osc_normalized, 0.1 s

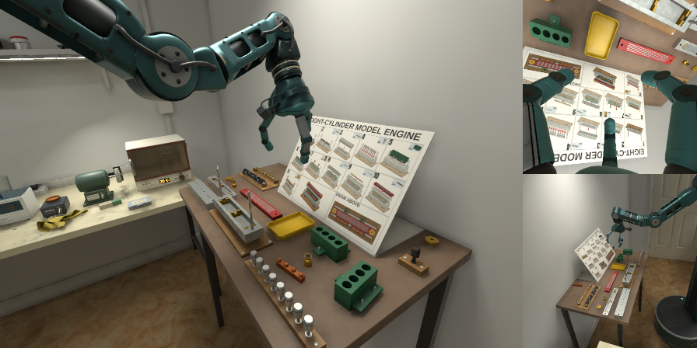R 615 -106 241, 24 13 -96, 54 81 24, 98, tips 0 -61 153, 48 28 153, -48 28 153. Base. Camera 121 -398 395, 73 58 -37, 60 -80 -7

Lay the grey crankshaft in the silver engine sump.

[0.001, 0.104, -0.014, 0.001, 0.032, 0.146, -0.08, 0.000, 0.018, 0.000, -0.018, -0.010, 0.000, 0.018, -0.010, 0.000, 0.000, 0.000, 0.000]
